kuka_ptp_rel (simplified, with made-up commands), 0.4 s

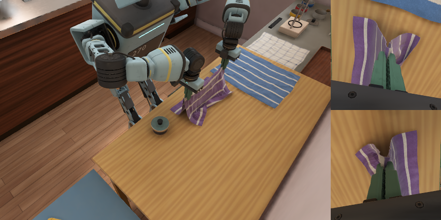R joints 133 26 -107 103 -74 79 -17, 468 -93 1014, 0 0 -100, -100 0 0, 2. L joints 146 38 -124 108 -69 73 -30, 469 199 1013, -1 2 -100, 100 0 -1, 2. Torso joints 438. Base. Camera 840 -661 1745, -42 47 -78, 74 68 1

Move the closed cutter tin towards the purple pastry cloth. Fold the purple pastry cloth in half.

R: PTP_REL {A1 7.08, A2 2.37, A3 4.13, A4 12.15, A5 6.13, A6 2.02, A7 9.61}
R: GRIP(0.4)
L: PTP_REL {A1 4.70, A2 8.27, A3 8.29, A4 13.71, A5 2.02, A6 7.94, A7 8.71}
L: GRIP(4.4)
